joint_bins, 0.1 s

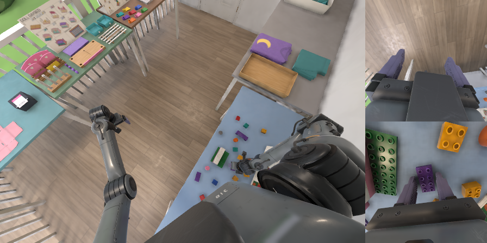R joints 0 62 -100 100 11 -38 -51, -13 -334 774, 0 0 -100, -66 -75 0, 44. L joints 32 -3 -4 61 -3 -93 8, 607 188 980, 0 0 -100, 0 -100 0, 94. Torso joints 705. Base. Camera 205 -28 1730, 27 -17 -95, -53 -85 0

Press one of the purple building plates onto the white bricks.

128 128 128 128 128 128 128 10 128 128 128 128 128 128 128 255 128 128 128 128
